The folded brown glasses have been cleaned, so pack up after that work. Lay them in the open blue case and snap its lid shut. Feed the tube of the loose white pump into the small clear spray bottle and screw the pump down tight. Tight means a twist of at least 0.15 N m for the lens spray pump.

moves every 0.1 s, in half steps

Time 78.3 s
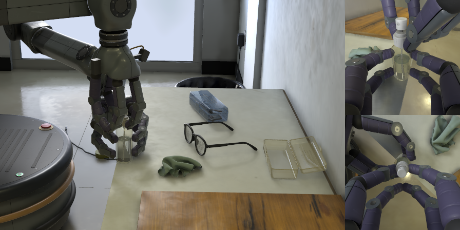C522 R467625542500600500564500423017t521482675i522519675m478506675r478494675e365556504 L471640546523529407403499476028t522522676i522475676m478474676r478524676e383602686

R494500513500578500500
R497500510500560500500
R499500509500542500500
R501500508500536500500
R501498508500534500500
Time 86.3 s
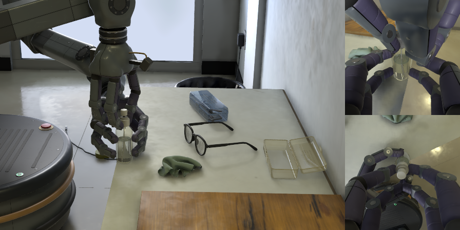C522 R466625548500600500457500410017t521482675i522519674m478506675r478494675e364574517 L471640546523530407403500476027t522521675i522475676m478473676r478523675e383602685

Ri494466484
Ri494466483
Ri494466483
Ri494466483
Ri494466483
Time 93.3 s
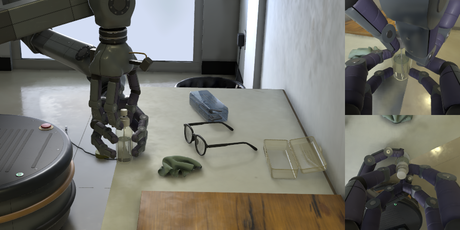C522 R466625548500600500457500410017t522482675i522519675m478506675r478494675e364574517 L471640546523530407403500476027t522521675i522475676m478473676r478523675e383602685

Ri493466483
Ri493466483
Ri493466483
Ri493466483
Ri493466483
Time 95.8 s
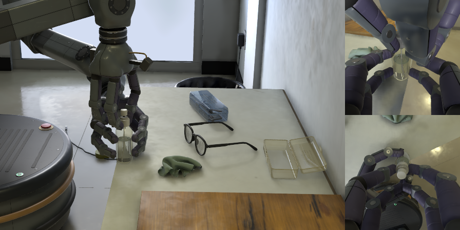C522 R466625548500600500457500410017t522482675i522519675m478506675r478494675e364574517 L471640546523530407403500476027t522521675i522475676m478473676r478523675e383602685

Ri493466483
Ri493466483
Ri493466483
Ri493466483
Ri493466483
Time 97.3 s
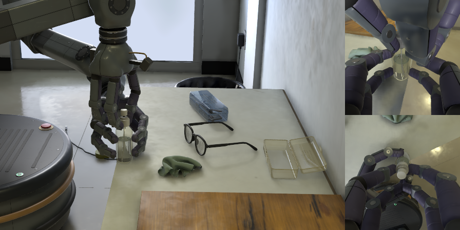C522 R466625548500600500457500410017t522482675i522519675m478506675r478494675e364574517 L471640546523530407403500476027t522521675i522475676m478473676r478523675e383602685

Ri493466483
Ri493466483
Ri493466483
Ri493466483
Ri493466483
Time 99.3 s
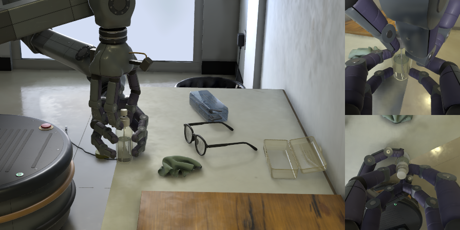C522 R466625548500600500457500410017t522482675i522519675m478506675r478494675e364574517 L471640546523530407403500476027t522521675i522475676m478473676r478523675e383602685

Ri493466483
Ri493466484
Ri493466484
Ri493466483
Ri493466483
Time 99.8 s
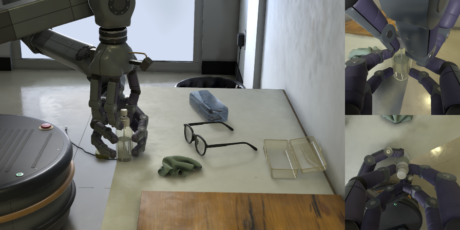C522 R466625548500600500457500410017t522482675i522519675m478506675r478494675e364574517 L471640546523530407403500476027t522521675i522475676m478473676r478523675e383602685

Ri493466483
Ri493466483
Ri493466483
Ri493466484
Ri493466484
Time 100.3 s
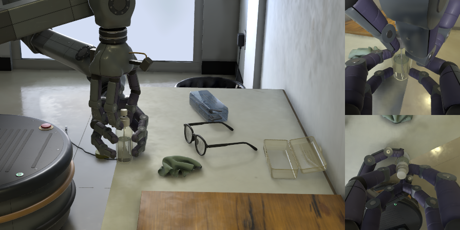C522 R466625548500600500457500410017t522482675i522519675m478506675r478494675e364574517 L471640546523530407403500476027t522521675i522475676m478473676r478523675e383602685

Ri493466483
Ri493466483
Ri493466483
Ri493466483
Ri493466483
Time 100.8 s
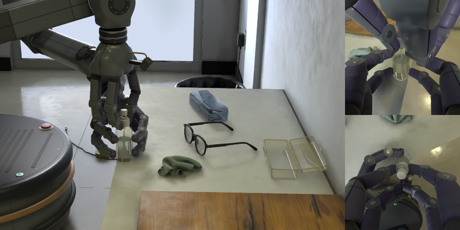C522 R466625548500600500457500410017t522482675i522519675m478506675r478494675e364574517 L471640546523530407403500476027t522521675i522475676m478473676r478523675e383602685

Ri493466484
Ri493466484
Ri493466483
Ri493466483
Ri493466483
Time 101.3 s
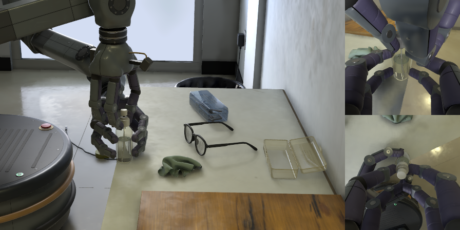C522 R466625548500600500457500410017t522482675i522519675m478506675r478494675e364574517 L471640546523530407403500476027t522521675i522475676m478473676r478523675e383602685

Ri493466483
Ri493466484
Ri493466484
Ri493466483
Ri493466483
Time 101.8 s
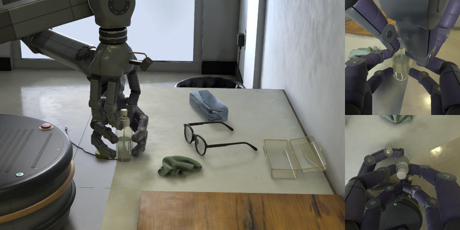C522 R466625548500600500457500410017t522482675i522519675m478506675r478494675e364574517 L471640546523530407403500476027t522521675i522475676m478473676r478523675e383602685

Ri493466483
Ri493466483
Ri493466484
Ri493466484
R501500502500512500500i493466483e500500500
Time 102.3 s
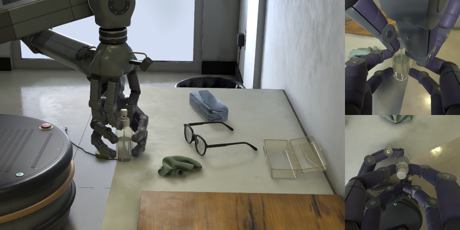C522 R466625548500600500457500410017t522482675i522519675m478506675r478494675e364574517 L471640546523530407403500476027t522521675i522475676m478473676r478523675e383602685

R501500504500526500500i493466483
R503500503500526500500i493466483
R503498501500514500500i493466483
Ri493466483
Ri493466483
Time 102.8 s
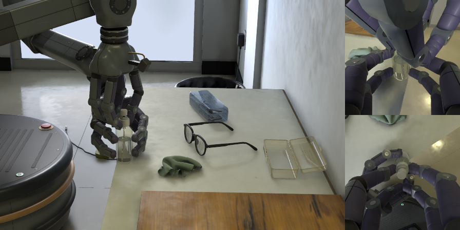C522 R467625549500600500444500417017t522482675i522519675m478506675r478494675e364576518 L470640546523530407403500476027t522521675i522475676m478473676r478522675e383602685

Ri493466483
Ri493466483
Ri493466483
Ri493466483
Ri493466483
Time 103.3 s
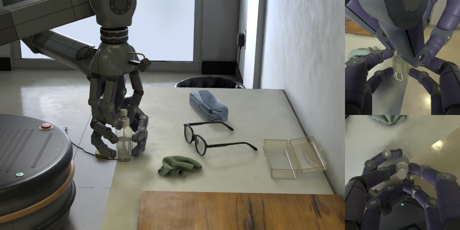C522 R467625549500600500444500417017t522482675i522519675m478506675r478494675e364576518 L470640546523530407403500476027t522521675i522475676m478473676r478522675e383602685

Ri493466483
Ri493466483
Ri493466483
Ri493466483
Ri493466483
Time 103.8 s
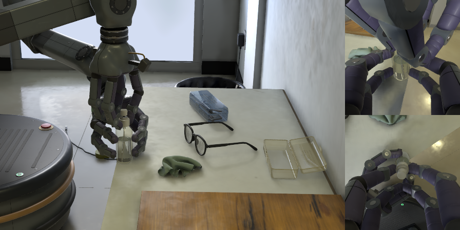C522 R467625549500600500444500417017t522482675i522519675m478506675r478494675e364576518 L471640546523530407403500476027t522521675i522475676m478473676r478522675e383602685

Ri493466483
Ri493466483
Ri493466483
Ri493466483
Ri493466483
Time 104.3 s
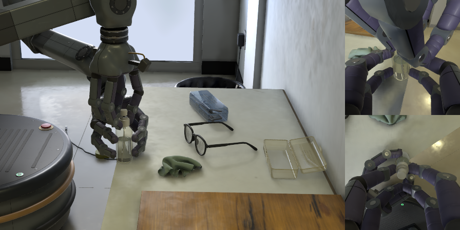C522 R467625549500600500444500417017t522482675i522519675m478506675r478494675e364576518 L470640546523530407403500476027t522521675i522475676m478473676r478522675e383602685

Ri493466483
Ri493466483
Ri493466483
Ri493466483
Ri493466483
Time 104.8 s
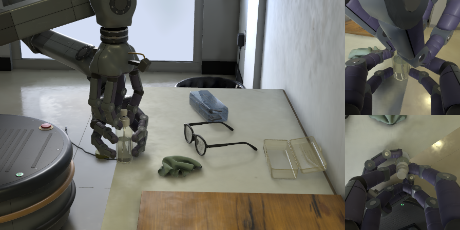C522 R467625549500600500444500417017t522482675i522519675m478506675r478494675e364576518 L470640546523530407403500476027t522521675i522475676m478473676r478522675e383602685

Ri493466483
Ri493466483
Ri493466483
Ri493466483
Ri493466483
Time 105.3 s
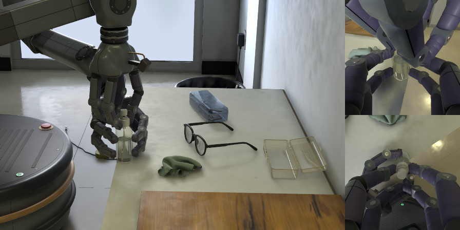C522 R467625549500600500444500417017t522482675i522519675m478506675r478494675e364576518 L470640546523530407403500476027t522521675i522475676m478473676r478522675e383602685

Ri493466483
Ri493466483
Ri493466483
Ri493466483
Ri493466483
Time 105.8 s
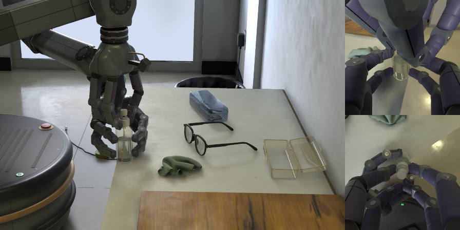C522 R467625549500600500444500417017t522482675i522519675m478506675r478494675e364576518 L470640546523530407403500476027t522521675i522475676m478473676r478522675e383602685

Ri493466483
Ri493466483
Ri493466483
Ri493466483
Ri493466483
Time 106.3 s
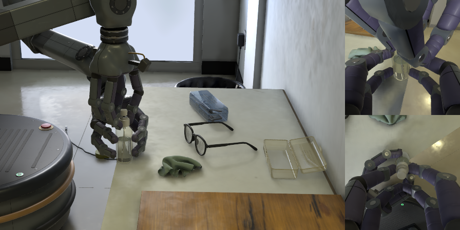C522 R467625549500600500444500417017t522482675i522519675m478506675r478494675e364576518 L470640546523530407403500476027t522521675i522475676m478473676r478522675e383602685

Ri493466483
Ri493466483
Ri493466483
Ri493466483
Ri493466483
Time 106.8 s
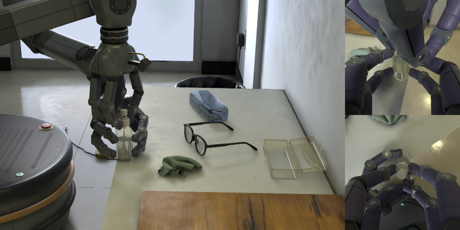C522 R467625549500600500444500417017t522482675i522519675m478506675r478494675e364576518 L470640546523530407403500476027t522521675i522475676m478473676r478522675e383602685

Ri493466483
Ri493466483
Ri493466483
Ri493466483
Ri493466483
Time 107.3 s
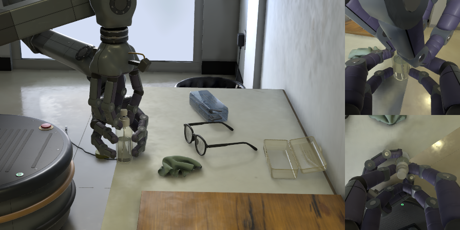C522 R467625549500600500444500417017t522482675i522519675m478506675r478494675e364576518 L471640546523530407403500476027t522521675i522475676m478473676r478522675e383602685

Ri493466483
Ri493466483
Ri493466483
R500500500502506499500i493466483
R501500502502516499500i493466483
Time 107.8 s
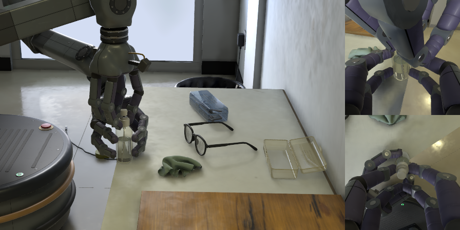C522 R467625549500600501443500418017t522482675i522519675m478506675r478494675e364576519 L470640546523530407403500476027t522521675i522475676m478473676r478522675e383602685

R501500502500522500500i493466483
R503500503500522500500i493466483
R503500503500518500500i493466483 L501500502
Ri493466483
Ri493466483
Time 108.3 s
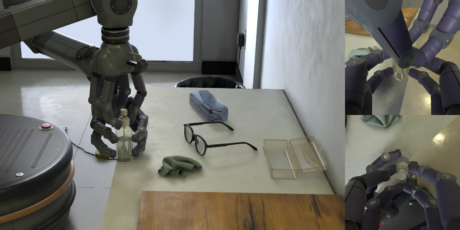C522 R467625549500600501432500426018t522482675i522519675m478506675r478494675e365579521 L470640546522530407403500477026t522520675i522474677m478473677r478522674e383602686

Ri493466483
Ri493466483
Ri493466483
R499500498500504500500i493466483
Ri493466483
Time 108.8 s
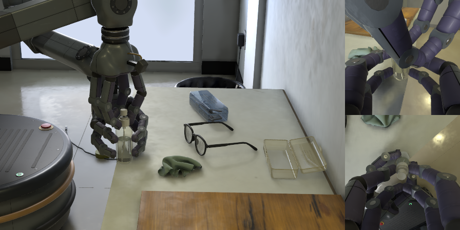C522 R467625549500600500432500426018t522482675i522519675m478506675r478494675e365579521 L470640546522530407403500477026t522520675i522474677m478473677r478522674e383602686

Ri493466483
Ri493466483
Ri493466483
Ri493466483
Ri493466483
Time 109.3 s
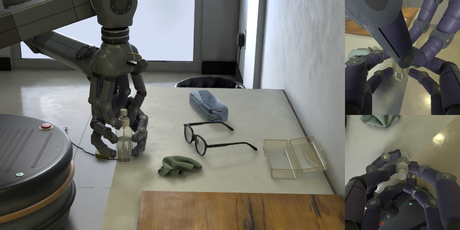C522 R467625549500600500432500427018t522482675i522519675m478506675r478494675e365579521 L470640546522530407403500477026t522520675i522474677m478473677r478522674e383602686

Ri493466483
Ri493466483
Ri493466483
Ri493466483
Ri493466483
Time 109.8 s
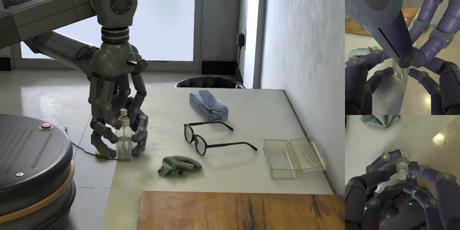C522 R467625549500600500432500427018t522482675i522519675m478506675r478494675e365579521 L470640546522530407403500477026t522520675i522474677m478473677r478522674e383602686

Ri493466483
Ri493466483
Ri493466483
Ri493466483
Ri493466483
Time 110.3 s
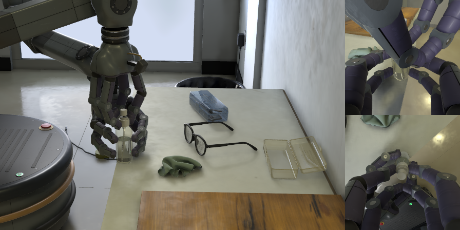C522 R467625549500600500432500427018t522482675i522519675m478506675r478494675e365579521 L470640546522530407403500477026t522520675i522474677m478473677r478522674e383602686

Ri493466483
Ri493466483
Ri493466483
Ri493466483
Ri493466483
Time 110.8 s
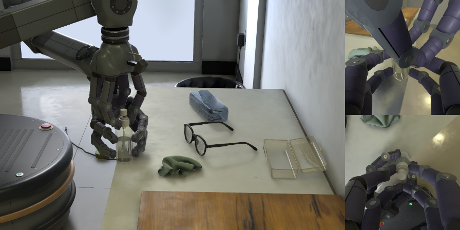C522 R467625549500600500432500427018t522482675i522519675m478506675r478494675e365579521 L470640546522530407403500477026t522520675i522474677m478472677r478522674e383602686

Ri493466483
Ri493466483
Ri493466483
Ri493466483
Ri493466483
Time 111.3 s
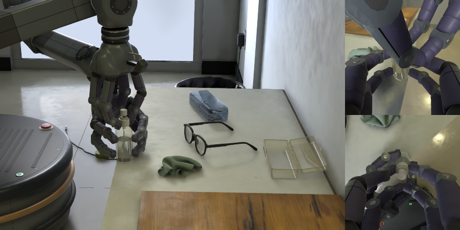C522 R467625549500600500432500427018t522482675i522519675m478506675r478494675e365579521 L470640546522530407403500477026t522520675i522474677m478473677r478522674e383602686

Ri493466483
Ri493466483
Ri493466483
Ri493466483
Ri493466483
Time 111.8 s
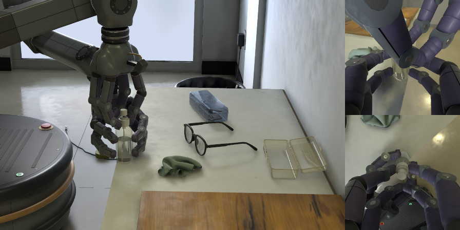C522 R467625549500600500432500427018t522482675i522519675m478506675r478494675e365579521 L470640546522530407403500477026t522520675i522474677m478472677r478522674e383602686

Ri493466483
Ri493466483
Ri493466483
Ri493466483
Ri493466483
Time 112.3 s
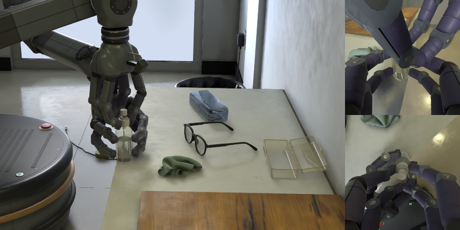C522 R467625549500600500432500427018t522482675i522519675m478506675r478494675e365579521 L470640546522530407403500477026t522520675i522474677m478473677r478522674e383602686

Ri493466483
Ri493466483
Ri493466483
Ri493466483
Ri493466483
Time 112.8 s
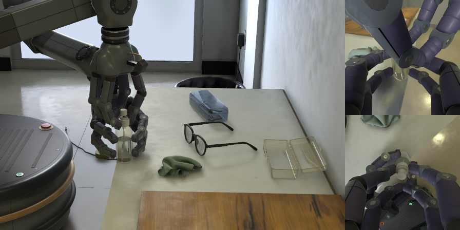C522 R467625549500600500432500427018t522482675i522519675m478506675r478494675e365579521 L470640546522530407403500477026t522520675i522474677m478473677r478522674e383602686

Ri493466483
Ri493466483
Ri493466483
Ri493466483
Ri492466483
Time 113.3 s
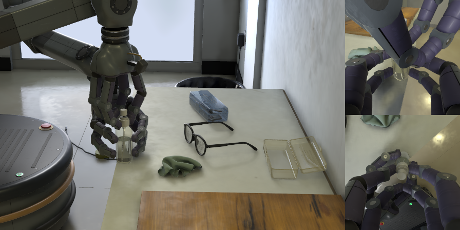C522 R467625549500600500432500427018t522482675i522519675m478506675r478494675e365579521 L470640546522530407403500477026t522520675i522474677m478473677r478522674e383602686

Ri492466483
Ri492466483
Ri492466483
Ri492466483
Ri492466483
